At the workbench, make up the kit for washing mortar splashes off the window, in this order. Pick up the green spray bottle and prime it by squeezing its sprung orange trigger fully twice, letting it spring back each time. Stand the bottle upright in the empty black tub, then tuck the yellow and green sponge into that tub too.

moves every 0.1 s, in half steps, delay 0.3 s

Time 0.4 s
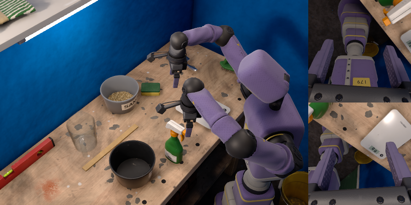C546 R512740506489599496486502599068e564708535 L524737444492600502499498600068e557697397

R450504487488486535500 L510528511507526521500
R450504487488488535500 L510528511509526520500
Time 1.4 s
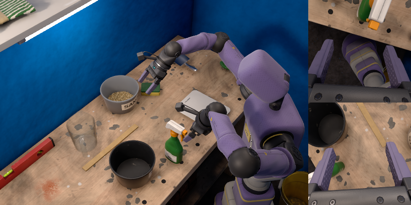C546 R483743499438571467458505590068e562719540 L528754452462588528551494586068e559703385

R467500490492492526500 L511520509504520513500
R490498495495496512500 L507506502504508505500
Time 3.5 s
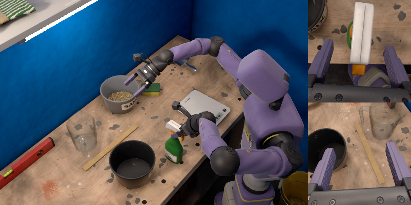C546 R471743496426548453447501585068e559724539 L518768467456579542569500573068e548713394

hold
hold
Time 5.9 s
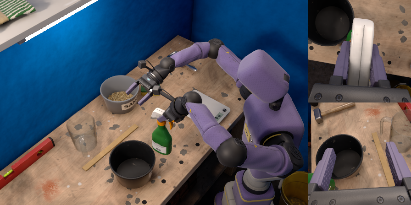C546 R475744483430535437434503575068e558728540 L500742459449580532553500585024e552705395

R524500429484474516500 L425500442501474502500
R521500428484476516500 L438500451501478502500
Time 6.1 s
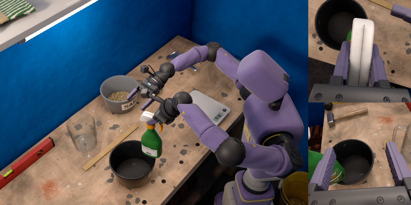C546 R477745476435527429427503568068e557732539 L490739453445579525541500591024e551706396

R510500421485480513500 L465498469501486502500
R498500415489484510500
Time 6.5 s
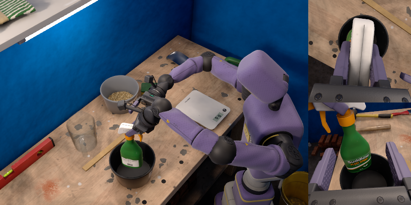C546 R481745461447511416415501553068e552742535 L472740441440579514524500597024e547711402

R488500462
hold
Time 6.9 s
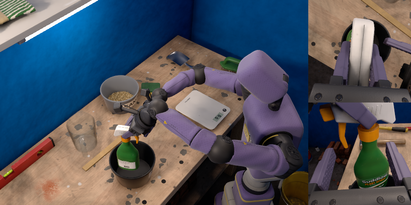C546 R478746445454503411411500546068e543749524 L471740439440579513521500598024e547712403

hold
hold
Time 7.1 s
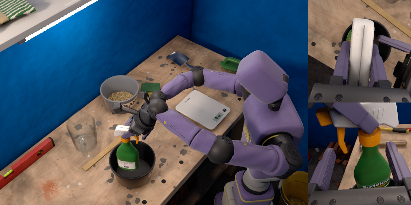C546 R477746443454503411411500546068e542749522 L471740439440579513521500598024e547712403

L510498497
L511498496
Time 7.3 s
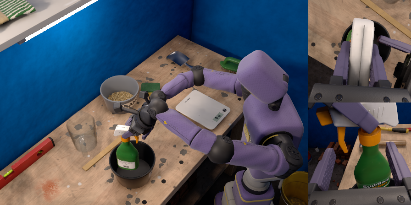C546 R477746444454503411411500546068e542748523 L471739440440579513521500598024e547712402

hold
hold
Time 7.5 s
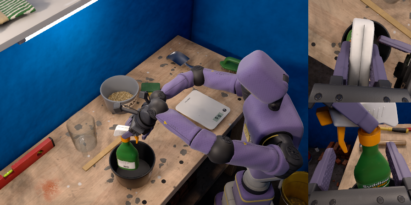C546 R477746443454504411411500546068e542748522 L471740439440579513521500598024e547712403

hold
R500496485
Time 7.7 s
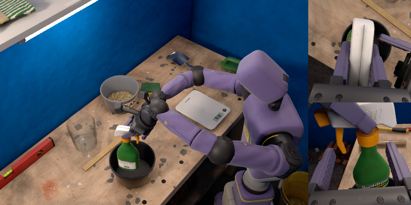C546 R477746443454504411411500546068e542748523 L471740439440579513521500598024e547711402

R495494472
R492494469
R492496469
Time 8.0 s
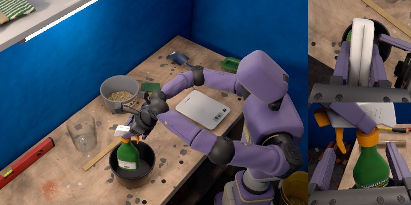C546 R477746443454504411411500546068e542748523 L471740439440579513521500598024e547711402

R493498473
R495498478
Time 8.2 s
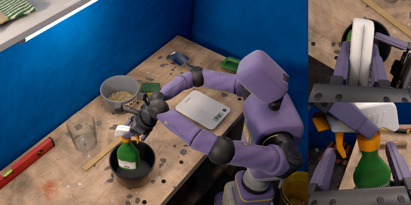C546 R476746441454504411411500546068e540748520 L471740439440579513521500598024e547711402

R500498487
hold
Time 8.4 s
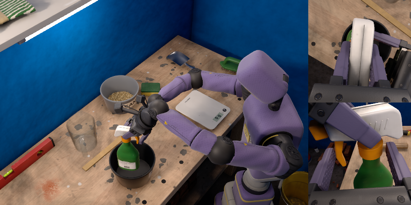C546 R474745437454504411411500546068e539748517 L471740439440579513521500598024e547711402

hold
hold
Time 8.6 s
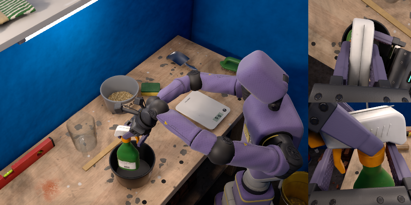C546 R473745435454504411411500546068e538748515 L471740439440579513521500598024e547711402

hold
hold
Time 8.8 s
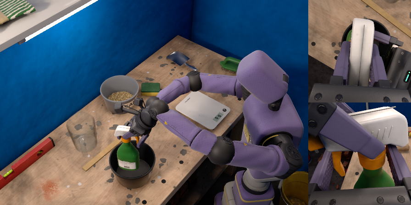C546 R473745435454504411411500546068e538748514 L471740439440579513521500598024e547711402

R506496500
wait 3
R500498500500500500460
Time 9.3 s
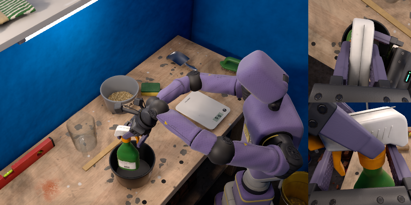C546 R473745435454504411411500546068e538748514 L471740439440579513521500598024e547711402

R497498503500500500460
R499498503500500500460
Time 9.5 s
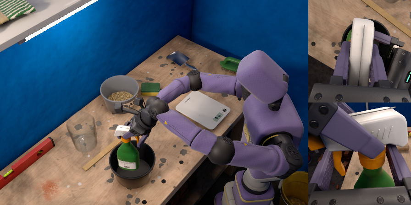C546 R473745435454504411411500546068e538748515 L471740439440579513521500598024e547711402

R503496501500498500490
R504496501500500500490
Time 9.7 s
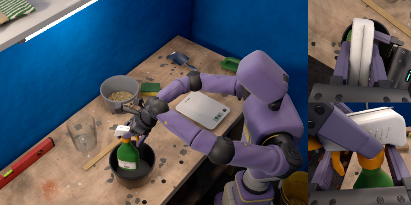C546 R473745435454504411411500546060e538748514 L471740439439578513521500598024e547711402

R506496500500500500490
hold
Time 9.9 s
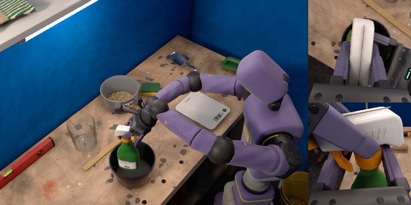C546 R472745435454504411411500546054e537748514 L471740439440579513521500598024e547711402

hold
hold
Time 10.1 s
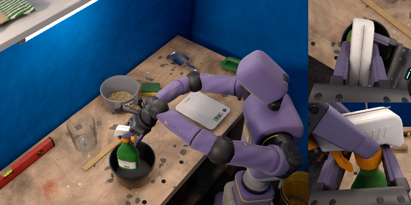C546 R472745435454504411411499546054e537748514 L471740439440579513521500598024e547711402

hold
R510496497498500501515
R513496496
R513496496500498500500
hold
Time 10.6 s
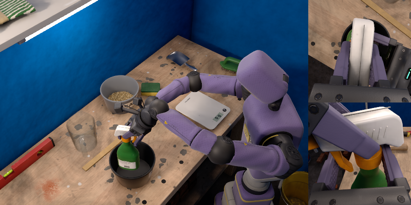C546 R472745435454504411411499546054e537748514 L471740439440579513521500598024e547711402

R506498498500500500500
hold
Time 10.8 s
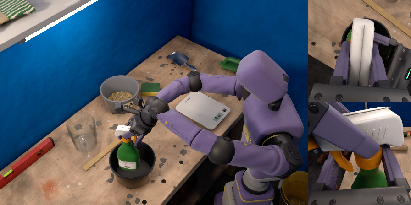C546 R472745435454503412411500547054e538748514 L471740439440579513521500598024e547711402

hold
hold
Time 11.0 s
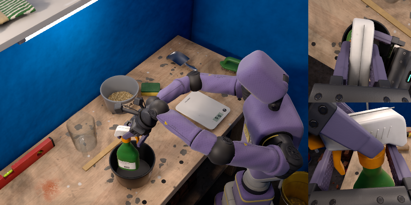C546 R473745435454503411411500546068e538748514 L471740439440579513521500598024e547711402

R500496500500500500460
R496498501500500500460
R498498501500500500460
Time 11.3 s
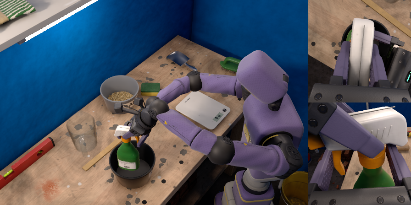C546 R473745435454503411411500546068e538748514 L471740439440579513521500598024e547711402

hold
R504494501500500500490
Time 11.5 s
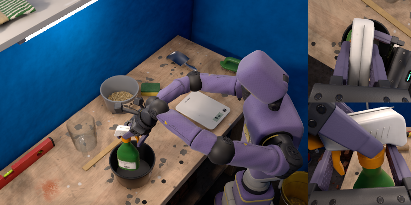C546 R473745435454503411411500546068e538748514 L471740439440579513521500598024e547711402

R506496500500500500490
R504496501500500500490
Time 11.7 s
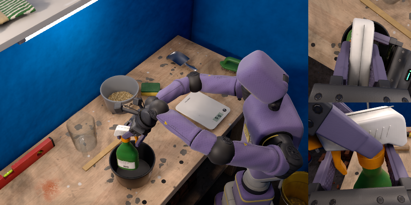C546 R472746435454504411411500546056e537749514 L471740439439578513521500598024e547711402

R504496501500500500490
hold
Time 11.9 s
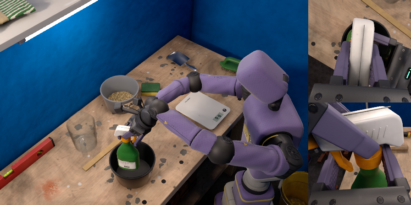C546 R472745435454504411411500546054e537749514 L471740439440579513521500598024e547711402

hold
R510496497500500500514
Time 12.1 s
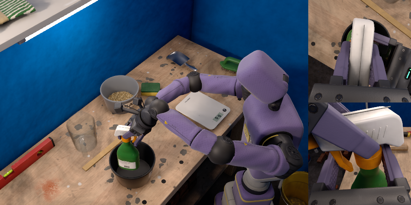C546 R472745435454504411411499546054e537749514 L471740439439579513521500598024e547711402

R513496496
R511496496
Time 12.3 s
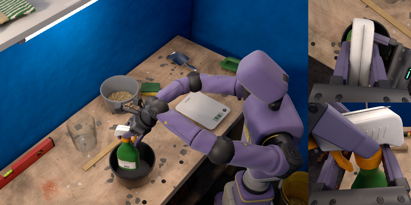C546 R472745435454504411411499546054e537749514 L471740439440579513521500598024e547711402

hold
hold
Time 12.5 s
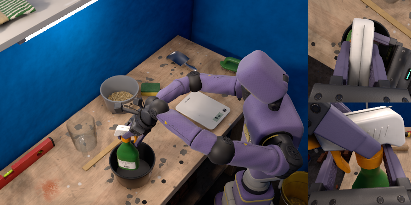C546 R473745435454504411411500546066e538748514 L471740439439578513521500598024e547711402

R506498498
hold
